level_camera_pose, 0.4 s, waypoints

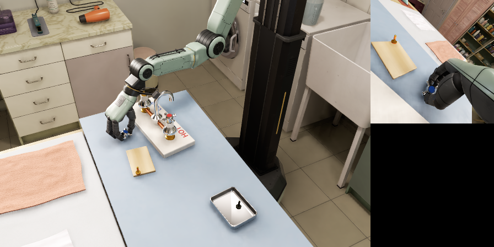R -240 938 1044, 0 100 0, -75 0 -66, 24, tips 20 32 149, 31 75 150, 8 76 150, -14 52 67. Base. Camera 957, 0 65 76, 100 0 0
R440735511500600500425500434024t500500500i500500500m500500500r500500500 B500500500

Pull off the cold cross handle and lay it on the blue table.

R440733511500600500425500434052t500486500i499520500m500515500r501496508
